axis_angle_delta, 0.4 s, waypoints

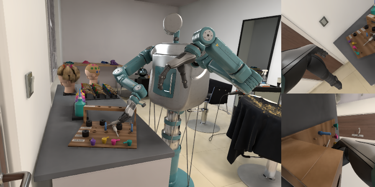R 462 5 54, 51 -45 -73, 53 83 -14, 6, tips 15 32 124, 16 62 125, 6 44 70. L 438 381 339, 0 0 -100, -97 26 0, 96, tips 15 12 123, 21 -106 124, 4 -106 125. Base. Camera 976 883 476, -58 -78 -24, -81 59 6

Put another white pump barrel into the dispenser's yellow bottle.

right position: 0.0 0.0 2.7; gripper: 0.0; thumb: 0.1 0.6 -0.1; index: 0.0 -0.6 -0.1; middle: 0.0 0.0 -0.5
left position: 0.0 0.0 0.0
base: 0.0 0.1 0.0
